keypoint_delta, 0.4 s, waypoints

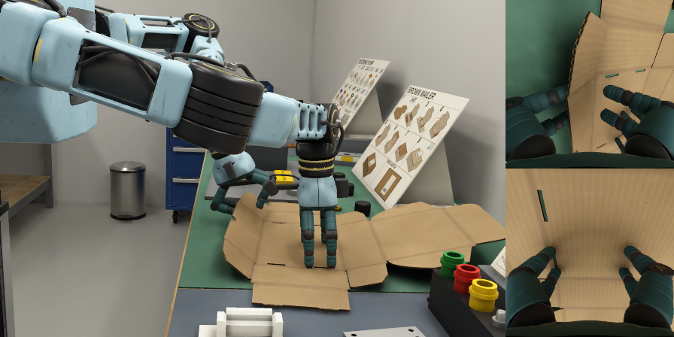R 129 341 894, 9 100 0, 4 -1 100, 94, tips 19 -55 130, 19 55 130, -19 54 132, -19 -54 132. L 16 333 1051, 43 90 -3, 90 -44 -6, 31, tips 19 23 109, 19 -24 109, -19 -24 109, -19 22 108. Base. Camera 357, 1 22 98, 100 -4 0

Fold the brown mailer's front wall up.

R499513504503496505502504475t500503501i500494503m500500500r500500500 L502497534485507500531486489t500488494i500517491m500517489r500484492 B500500500
